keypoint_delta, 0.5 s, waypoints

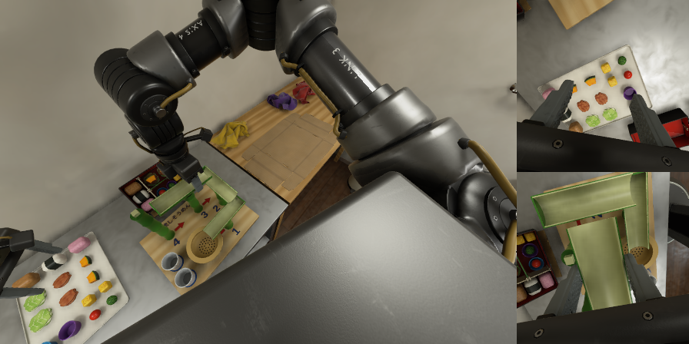R -191 421 260, 0 100 0, 78 0 -62, 51. L -475 436 40, 0 100 0, 16 0 -99, 70. Base. Camera 710, 0 82 57, 100 0 0

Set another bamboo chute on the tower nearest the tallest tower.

R456530552509500493491500507 L500500501 B500500500
